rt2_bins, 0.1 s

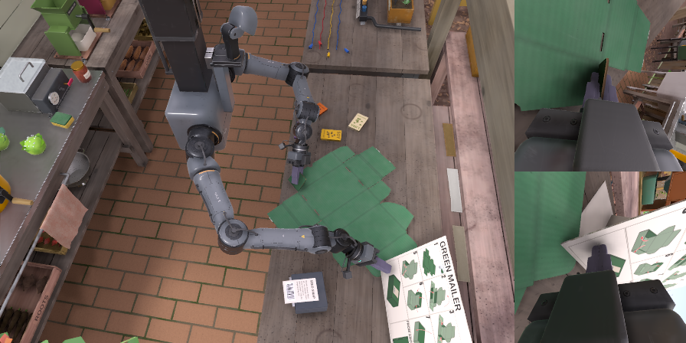R 720 -537 55, 85 -23 -47, 46 -10 88, 0. L 382 -189 29, -7 -72 -69, -61 -51 60, 8. Base. Camera 443 -996 1408, -14 52 -85, 99 12 -9

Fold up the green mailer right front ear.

0 128 128 128 128 128 128 241 127 127 128 128 128 128 255 128 128 128
